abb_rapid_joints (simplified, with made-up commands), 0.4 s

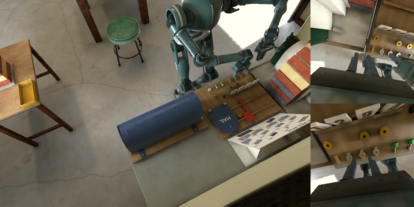R joints 64 -7 -82 68 -116 91 73, 422 108 818, -3 0 -100, 1 -100 0, 36. L joints 86 62 -95 115 81 -80 54, 422 269 905, 8 0 -100, 0 -100 0, 23. Torso joints 391. Base. Camera 1012 -718 2023, -47 13 -87, 41 91 -9
T_ROB_R: MoveAbsJ [64.2,-6.7,-82.3,68.5,-116.0,90.7,73.1], v10, fine, tool0;
T_ROB_R: g_MoveTo 35.7;
T_ROB_L: MoveAbsJ [85.6,62.5,-94.9,115.1,80.5,-80.2,53.7], v10, fine, tool0;
T_ROB_L: g_MoveTo 23.2;
Set_torso [390.7];
Set_base [0.0,0.0,0.0];

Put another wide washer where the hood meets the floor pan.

T_ROB_R: MoveAbsJ [61.6,-7.3,-84.4,64.8,-117.7,86.9,71.3], v100, fine, tool0;
T_ROB_L: g_MoveTo 19.9;
Set_base [-0.1,-0.2,0.0];
